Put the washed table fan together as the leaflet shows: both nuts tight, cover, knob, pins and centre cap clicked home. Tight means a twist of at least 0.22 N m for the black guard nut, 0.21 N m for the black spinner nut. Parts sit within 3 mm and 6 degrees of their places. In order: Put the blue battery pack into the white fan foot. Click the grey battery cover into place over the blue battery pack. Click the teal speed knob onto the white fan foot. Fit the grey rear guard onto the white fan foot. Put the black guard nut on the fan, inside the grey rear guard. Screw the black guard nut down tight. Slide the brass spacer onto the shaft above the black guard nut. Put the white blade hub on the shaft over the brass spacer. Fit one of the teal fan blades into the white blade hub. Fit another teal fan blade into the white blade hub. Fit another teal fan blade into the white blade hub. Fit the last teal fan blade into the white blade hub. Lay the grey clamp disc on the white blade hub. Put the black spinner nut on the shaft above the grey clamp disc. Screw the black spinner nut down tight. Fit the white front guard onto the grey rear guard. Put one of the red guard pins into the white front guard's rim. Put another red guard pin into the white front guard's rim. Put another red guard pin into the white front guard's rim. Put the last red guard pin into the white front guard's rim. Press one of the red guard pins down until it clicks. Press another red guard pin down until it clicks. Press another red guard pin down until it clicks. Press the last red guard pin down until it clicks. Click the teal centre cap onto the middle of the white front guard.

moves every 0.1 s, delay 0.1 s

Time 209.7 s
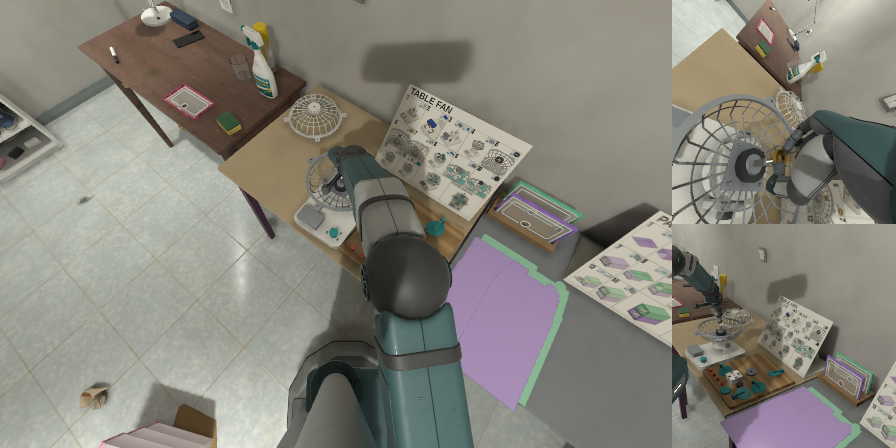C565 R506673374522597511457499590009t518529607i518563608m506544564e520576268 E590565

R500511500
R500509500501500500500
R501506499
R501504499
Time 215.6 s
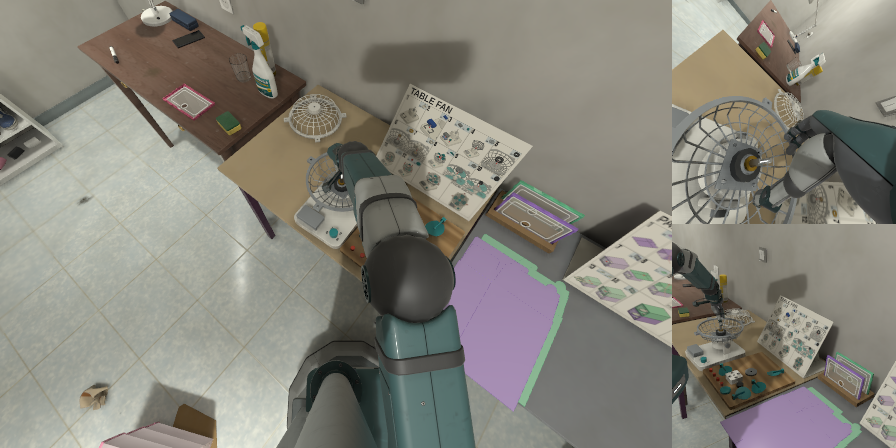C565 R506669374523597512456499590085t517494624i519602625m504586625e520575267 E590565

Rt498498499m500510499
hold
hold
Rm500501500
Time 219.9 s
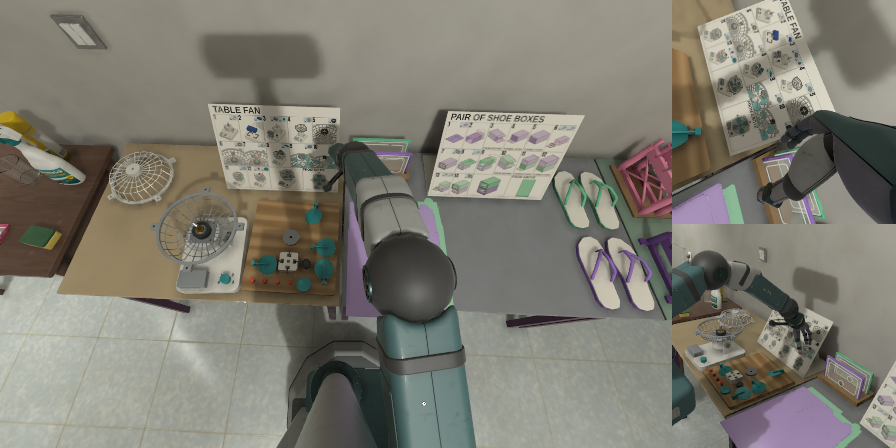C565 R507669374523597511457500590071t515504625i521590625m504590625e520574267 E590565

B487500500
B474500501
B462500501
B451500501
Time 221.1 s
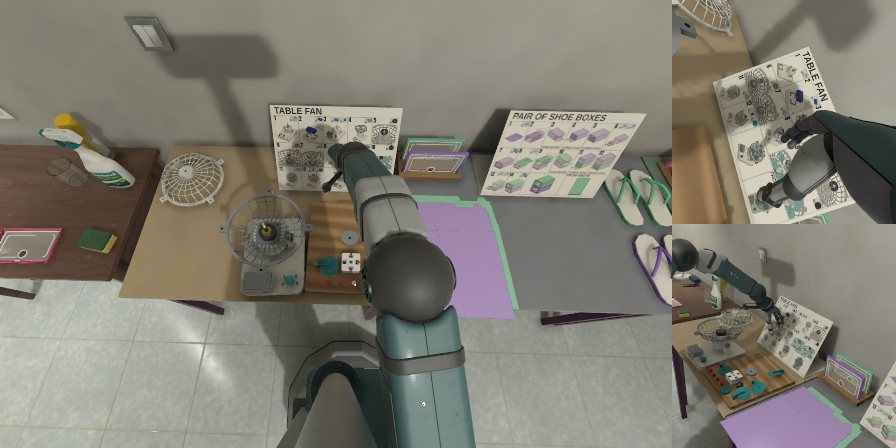C565 R507669374523597511456500590071t515504625i521590625m504590625e521574267 E590565

B477500500
B490500500
hold
hold
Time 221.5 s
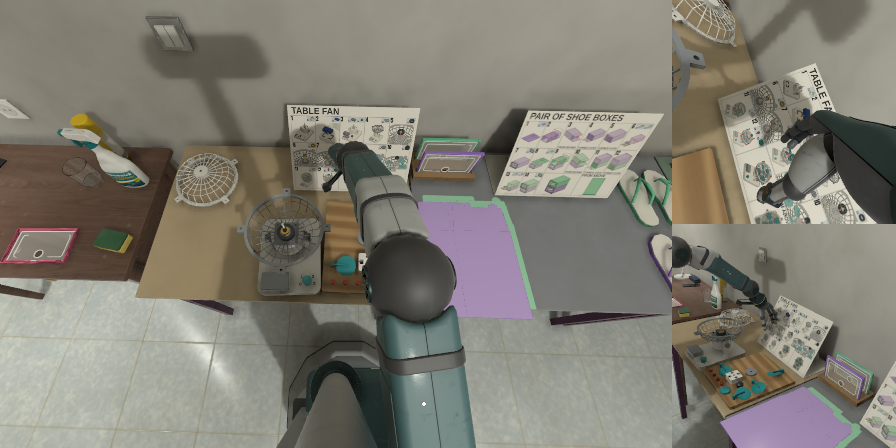C565 R507669374523597511456500590071t515504625i521590625m504590625e521574267 E590565

hold
hold
R502502495500501501500
R505505489500502501500
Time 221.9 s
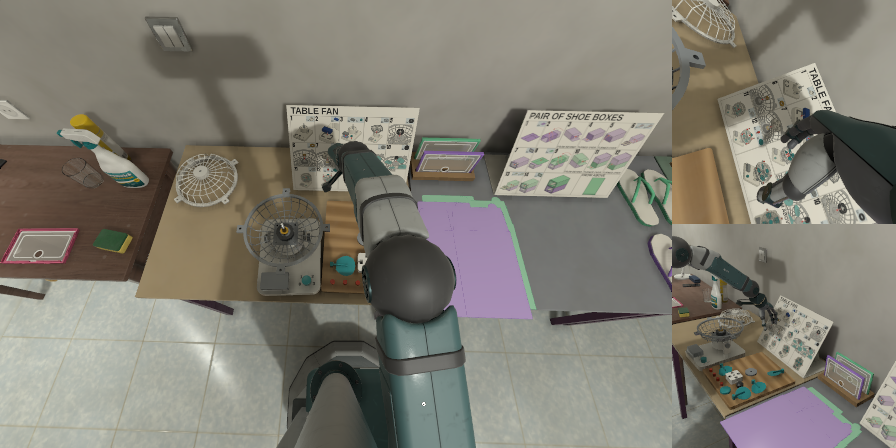C565 R507669374523597511456499590071t515504625i521590625m504590625e521574267 E590565

R509511480499504503500
R512516472499507504500
R515520462498509506500
R518524455498510506500
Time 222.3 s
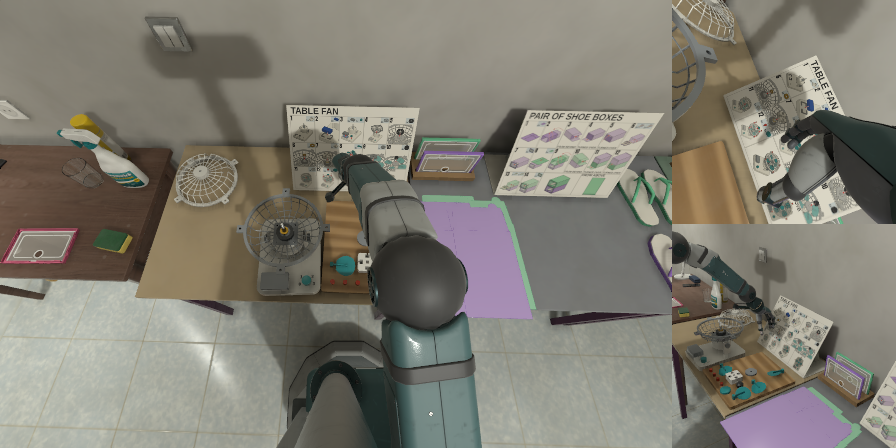C565 R510674366519598510462498593071t515504625i521590625m504590625e522570265 E590565

R518526452498511506500
R518527451498511507500
R517527451498512507500
R517527451498512507500
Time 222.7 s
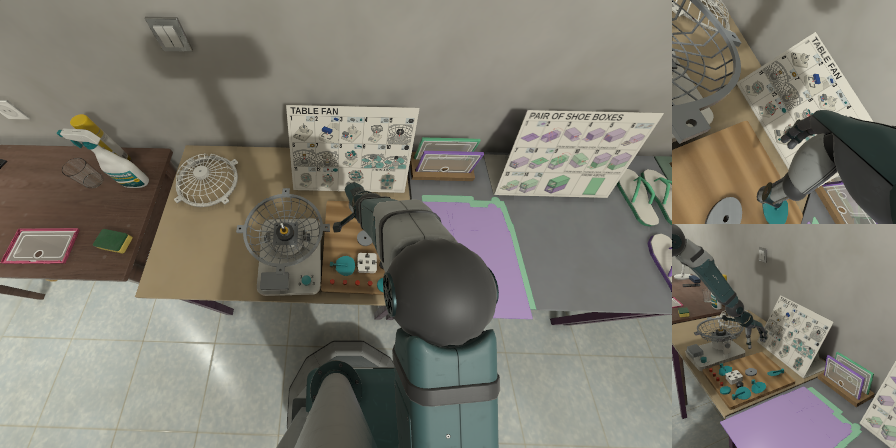C565 R517684346511599505478497597071t515504625i521590625m504590625e525563262 E590565

R516526451498511506500
R514526452498511506500
R512523457498510506500
R510519464498509505500
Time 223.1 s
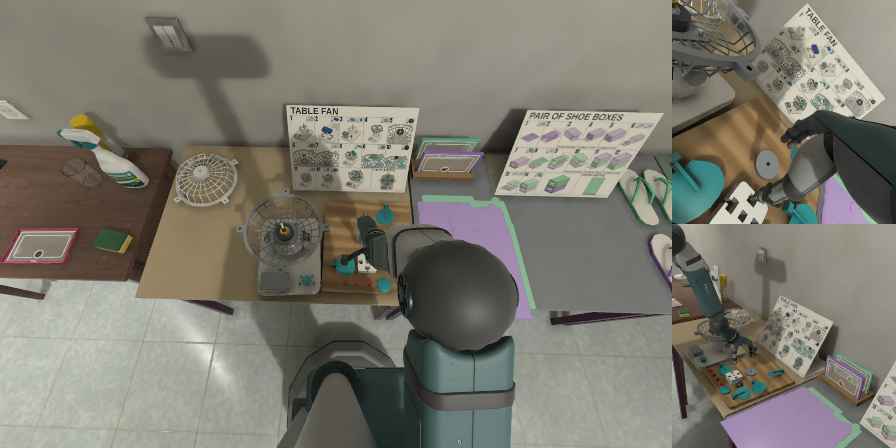C565 R523696325502600502495498600071t515504625i521590625m504590625e528562261 E590565

R507513475498506503500
R505508485499503502500
R503504493
R501502498
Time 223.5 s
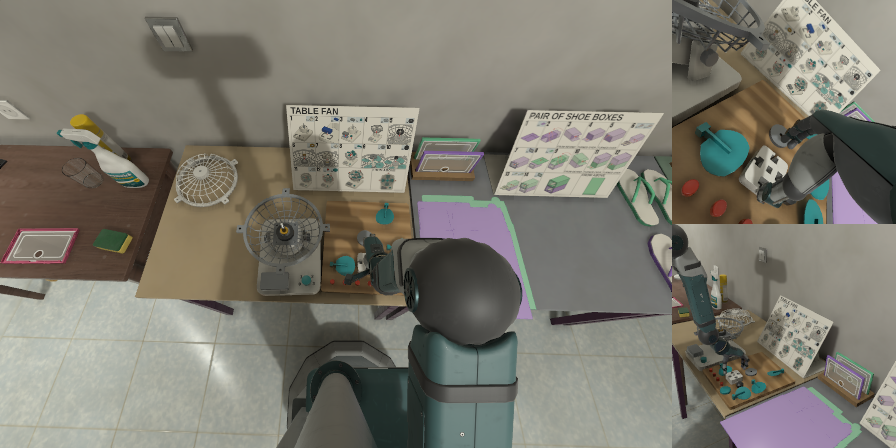C565 R525702314496600500504500600071t515504625i521590625m504590625e530564262 E590565

R500501499500500500500
R500500500
hold
hold
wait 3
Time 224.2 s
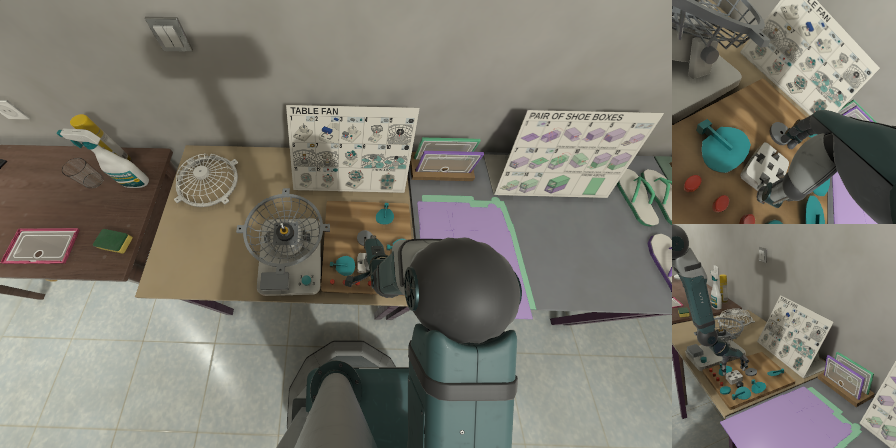C565 R526702313496600500505500600071t515504625i521590625m504590625e530564262 E590565

R500507500
R500514500499499499500
R500516500
R500515500500500500500
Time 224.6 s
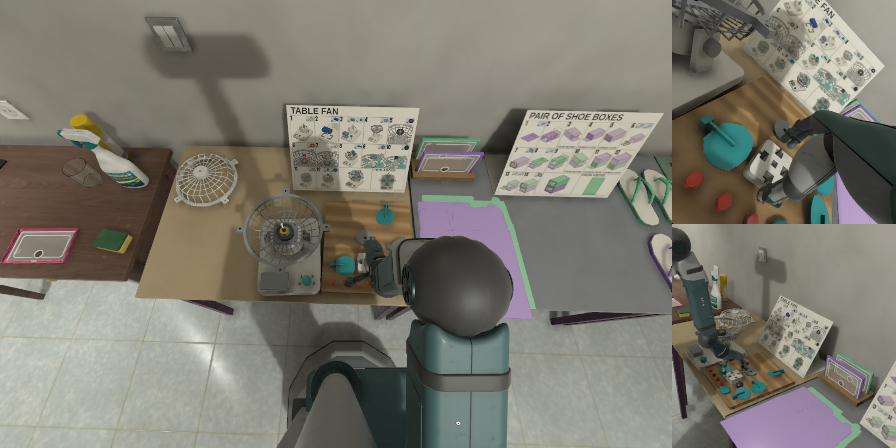C565 R526706313497600499504501600071t515504625i521590625m504590625e530567264 E590565

R500509500
hold
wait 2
Rt500503500i500495500m500495500
hold
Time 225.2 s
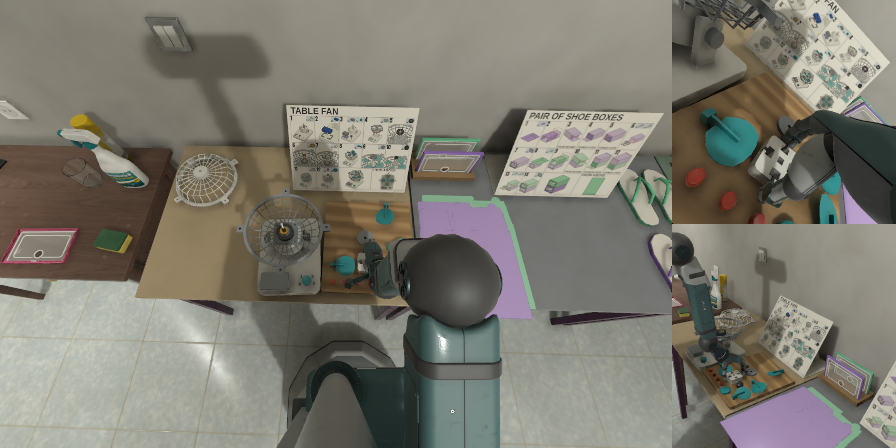C565 R526709313497600500504500600071t515504625i521590625m504590625e530570266 E590565

Ri500495500m500495500
Rt500503500i500495500m500495500
Rt500503500i500495500m500495500
Ri500495500m500495500
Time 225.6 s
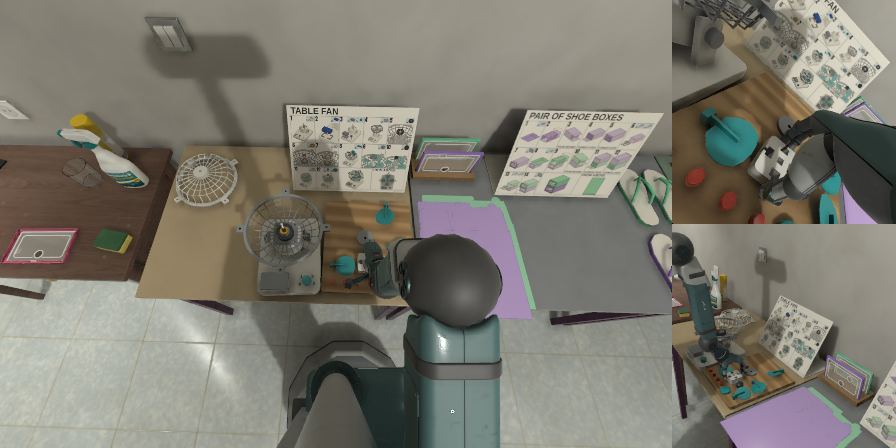C565 R526709313497600500504500600061t515507625i521583625m504583625e530570266 E590565

Rt500503500i500495500m500495500
Rt500499500i501500500m500499500
Rt501507500i500496500m500499500
Rt501516499i500492499m500497499
Rt501521498i499488499m500494499
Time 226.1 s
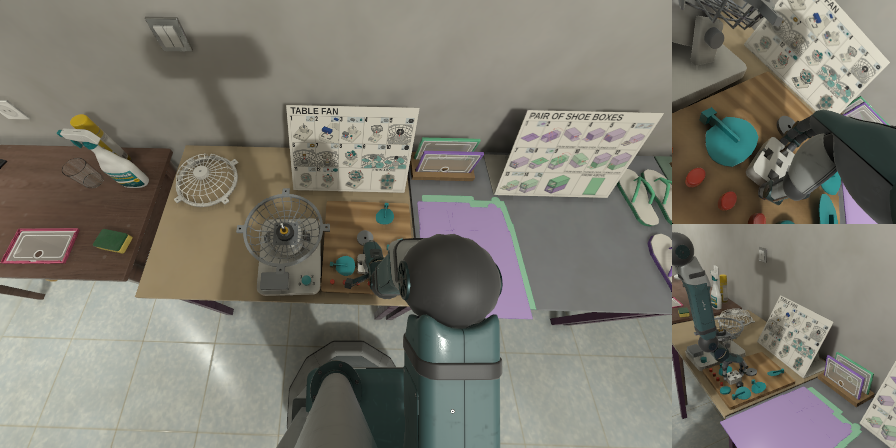C565 R526709313497600500504500600057t515508625i521580625m504580626e530570266 E590565

Ri500488498
Rt501521497i500485498m500491498
R500499500
R500497500
R500495499i499486498
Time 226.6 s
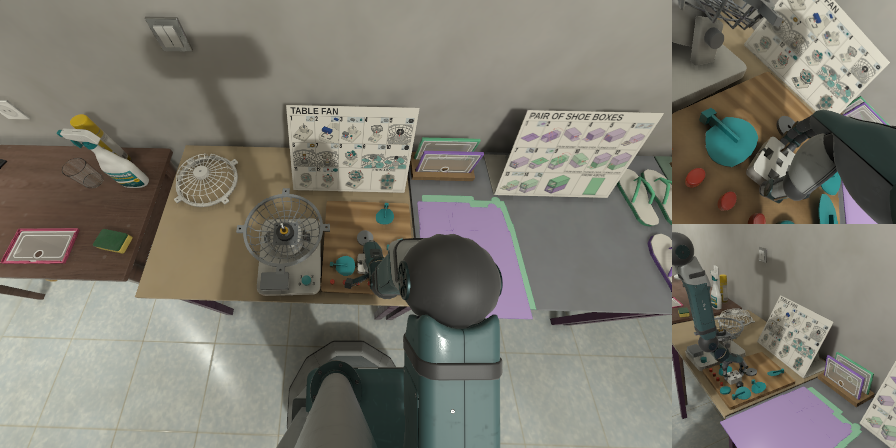C565 R526709313497600500504500600054t515510624i521579625m504579625e530570266 E590565

R499492501
R498489503
R496481506500499500500
R494470510500498500500
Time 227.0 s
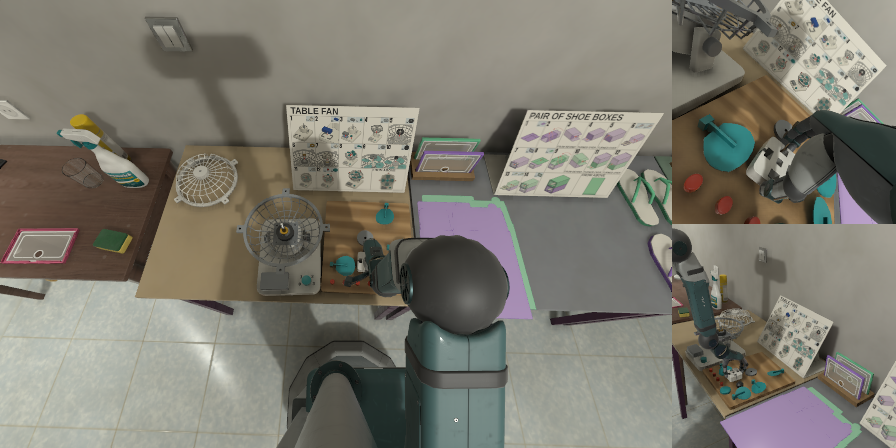C565 R525705314496600500504500600054t515510624i521579625m504579625e530568264 E590565

R492459515500498500500
R490450518500498500500
R488444519500498500500
R487443519500497500500
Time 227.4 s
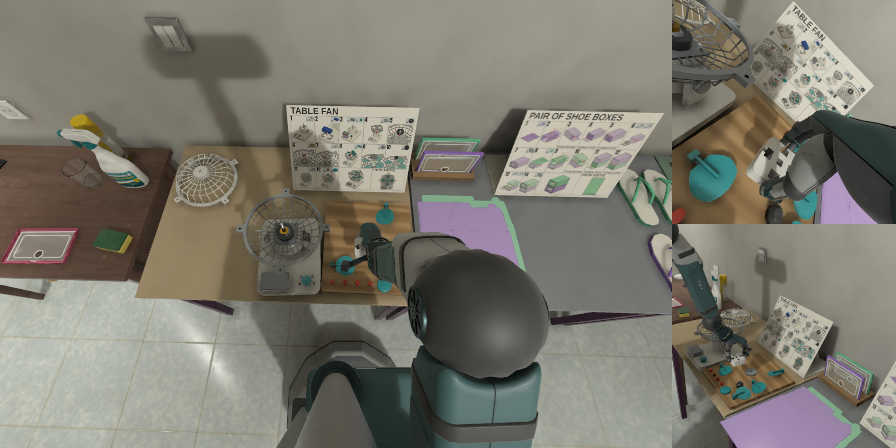C565 R522687321497600500501500600054t515510624i521579625m504579625e528556256 E590565

R488447519
R489454516499498500500
R491465512
R493477508500499500500
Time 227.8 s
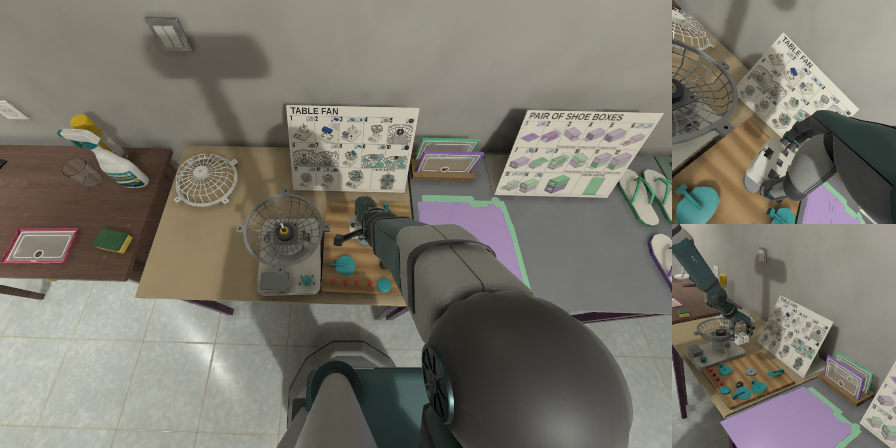C565 R517665328497600499497501600054t515510624i521579625m504579625e527545245 E590565

R496488504
R499495502
hold
R500500500
